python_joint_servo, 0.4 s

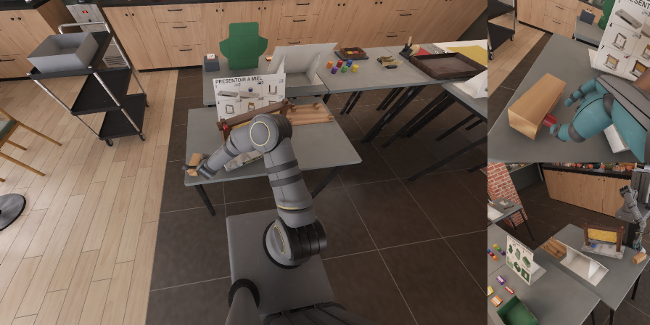R joints -5 52 39 111 -125 43 162, 470 294 75, 13 40 -91, 96 -29 0, 22, tips 13 15 104, 13 63 105, 6 37 62. Torso joints 572. Base. Camera 9 149 771, 54 -8 -84, -15 -99 0
arm.servo_j([-0.087, 0.903, 0.682, 1.945, -2.179, 0.745, 2.827])
arm.gripper.move(0.022)
arm.move_thumb(0.013, 0.015, 0.104)
arm.move_index(0.013, 0.063, 0.105)
arm.move_middle(0.006, 0.037, 0.062)
torso.move(0.572)
base.move(0.000, 0.000, 0.000)

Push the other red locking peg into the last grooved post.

arm.servo_j([-0.141, 1.013, 0.654, 1.865, -2.232, 0.789, 2.859])
arm.gripper.move(0.014)
arm.move_thumb(0.013, 0.020, 0.104)
arm.move_index(0.013, 0.059, 0.104)
